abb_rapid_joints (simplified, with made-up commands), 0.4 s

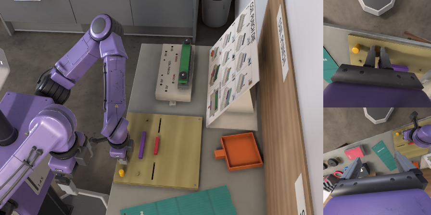R joints 159 29 71 89 96 138 -172, 346 -101 354, 0 1 -100, 1 100 1, 94. L joints 136 40 55 132 -42 -80 105, 349 115 20, 0 0 -100, -12 99 0, 16. Torso joints 725. Base. Camera 677 -423 1148, -18 56 -81, 97 23 -6
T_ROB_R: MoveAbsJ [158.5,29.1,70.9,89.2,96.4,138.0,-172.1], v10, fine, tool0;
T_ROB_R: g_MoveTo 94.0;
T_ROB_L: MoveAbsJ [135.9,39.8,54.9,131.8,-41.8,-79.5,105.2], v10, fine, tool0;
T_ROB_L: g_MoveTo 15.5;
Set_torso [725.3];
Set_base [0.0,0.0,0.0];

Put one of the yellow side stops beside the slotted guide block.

T_ROB_R: MoveAbsJ [158.5,28.8,70.9,88.9,96.4,138.1,-172.2], v10, fine, tool0;
T_ROB_L: MoveAbsJ [142.4,50.6,52.3,131.2,-35.4,-90.0,99.5], v150, fine, tool0;
T_ROB_L: g_MoveTo 0.0;
Set_base [-0.2,0.0,0.0];
